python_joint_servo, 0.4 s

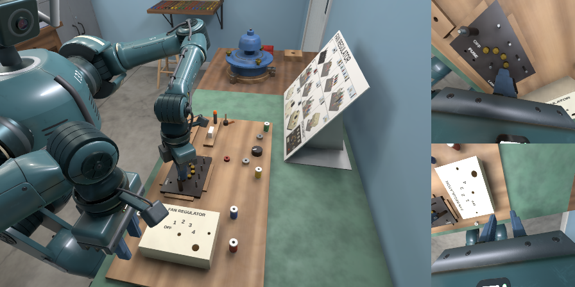R joints 126 60 -109 122 -69 91 -121, 361 -240 143, 1 0 -100, 0 -100 0, 30. L joints 104 19 -102 110 100 -78 -49, 367 12 42, 0 -2 -100, 67 -74 1, 0. Torso joints 243. Base. Camera 560 -424 548, -17 74 -65, 98 20 -3
right.servo_j([2.203, 1.050, -1.907, 2.129, -1.199, 1.596, -2.110])
right.gripper.move(0.030)
left.servo_j([1.810, 0.326, -1.783, 1.918, 1.742, -1.355, -0.850])
left.gripper.move(0.000)
torso.move(0.243)
base.move(0.000, 0.000, 0.000)

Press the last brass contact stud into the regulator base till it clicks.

right.servo_j([2.205, 1.048, -1.905, 2.122, -1.195, 1.599, -2.113])
left.servo_j([1.801, 0.323, -1.797, 1.916, 1.735, -1.341, -0.852])
torso.move(0.242)
